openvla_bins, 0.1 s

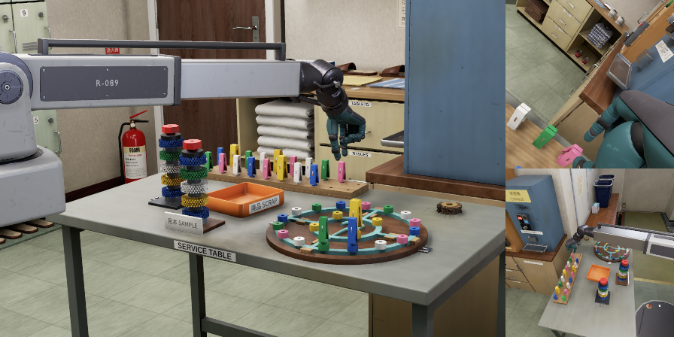R 218 -39 1997, 3 97 24, 55 -22 81, 8, tips 15 28 122, 16 66 123, 6 36 86, -8 31 78, -18 32 70. Base. Camera 542, -3 -97 -24

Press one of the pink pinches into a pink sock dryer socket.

128 136 130 128 128 128 1 128 128 128 128 128 128 128 128 128 128 128 128 128 128 128 128 128 128
